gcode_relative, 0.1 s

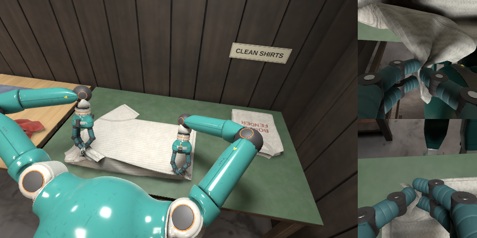R 353 -151 884, -61 -6 -79, -10 99 0, 0, tips 0 -10 145, 12 3 147, -12 4 146. L 306 286 970, -47 -5 -88, 10 -99 0, 0, tips 0 11 146, 12 -5 147, -12 -5 147. Base. Camera -98 -229 1652, 71 15 -69, 25 -97 5

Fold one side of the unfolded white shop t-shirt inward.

T1 G91 G1 X-5.8 Y-2.1 Z0.3 A0.3 B0.3 C0.4 S0.0
T2 G91 G1 X-5.6 Y-1.8 Z-0.4
M100 (base) 5.7 2.2 0.0
